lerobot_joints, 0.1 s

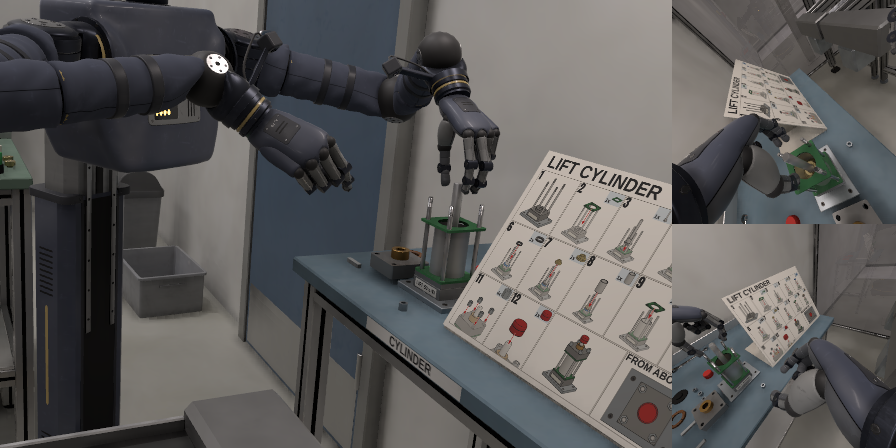R joints 82 56 -80 132 47 -56 113, 494 -63 205, 12 70 -71, 99 -17 0, 18, tips 15 24 124, 15 70 125, 7 44 74, -10 40 66, -22 39 60. L joints 75 45 -60 103 67 -74 23, 591 151 194, 5 -3 -100, -86 50 -6, 50, tips 15 -14 124, 24 -79 125, 6 -79 125, -10 -41 65, -21 -39 59. Torso joints 678. Base. Camera 1055 -956 427, -51 82 -26, 84 54 9
{"right_j1.pos": 82.3, "right_j2.pos": 55.7, "right_j3.pos": -80.4, "right_j4.pos": 131.9, "right_j5.pos": 47.0, "right_j6.pos": -56.3, "right_j7.pos": 112.6, "right_grip.pos": 18, "right_thumb_x.pos": 15.1, "right_thumb_y.pos": 24.1, "right_thumb_z.pos": 124.2, "right_index_x.pos": 15.1, "right_index_y.pos": 69.7, "right_index_z.pos": 125.4, "right_middle_x.pos": 6.6, "right_middle_y.pos": 43.9, "right_middle_z.pos": 74.1, "right_ring_x.pos": -9.9, "right_ring_y.pos": 40.0, "right_ring_z.pos": 65.7, "right_little_x.pos": -21.5, "right_little_y.pos": 39.0, "right_little_z.pos": 59.5, "left_j1.pos": 75.1, "left_j2.pos": 44.6, "left_j3.pos": -60.2, "left_j4.pos": 102.5, "left_j5.pos": 67.4, "left_j6.pos": -73.7, "left_j7.pos": 23.3, "left_grip.pos": 52, "left_thumb_x.pos": 14.8, "left_thumb_y.pos": -14.1, "left_thumb_z.pos": 124.1, "left_index_x.pos": 24.0, "left_index_y.pos": -79.1, "left_index_z.pos": 125.1, "left_middle_x.pos": 6.3, "left_middle_y.pos": -79.0, "left_middle_z.pos": 124.9, "left_ring_x.pos": -9.9, "left_ring_y.pos": -40.7, "left_ring_z.pos": 65.5, "left_little_x.pos": -21.1, "left_little_y.pos": -38.6, "left_little_z.pos": 59.4, "t1.pos": 678.1, "forward.pos": 0.0, "left.pos": 0.0, "turn_left.pos": 0.0}

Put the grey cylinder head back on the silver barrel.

{"right_j1.pos": 82.4, "right_j2.pos": 55.5, "right_j3.pos": -80.3, "right_j4.pos": 132.0, "right_j5.pos": 46.9, "right_j6.pos": -56.6, "right_j7.pos": 112.8, "right_grip.pos": 18, "right_thumb_x.pos": 15.3, "right_thumb_y.pos": 24.3, "right_thumb_z.pos": 124.1, "right_index_x.pos": 15.1, "right_index_y.pos": 69.0, "right_index_z.pos": 124.9, "right_middle_x.pos": 6.6, "right_middle_y.pos": 44.0, "right_middle_z.pos": 74.3, "right_ring_x.pos": -9.9, "right_ring_y.pos": 40.0, "right_ring_z.pos": 65.7, "right_little_x.pos": -21.1, "right_little_y.pos": 39.1, "right_little_z.pos": 58.8, "left_j1.pos": 78.1, "left_j2.pos": 45.3, "left_j3.pos": -59.1, "left_j4.pos": 101.8, "left_j5.pos": 71.7, "left_j6.pos": -78.9, "left_j7.pos": 21.8, "left_grip.pos": 52, "left_thumb_x.pos": 14.9, "left_thumb_y.pos": -14.6, "left_thumb_z.pos": 123.9, "left_index_x.pos": 23.9, "left_index_y.pos": -79.2, "left_index_z.pos": 125.1, "left_middle_x.pos": 6.3, "left_middle_y.pos": -79.1, "left_middle_z.pos": 124.9, "left_ring_x.pos": -9.9, "left_ring_y.pos": -40.2, "left_ring_z.pos": 65.8, "left_little_x.pos": -21.0, "left_little_y.pos": -38.9, "left_little_z.pos": 58.6, "t1.pos": 678.0, "forward.pos": -0.1, "left.pos": 0.0, "turn_left.pos": 0.0}
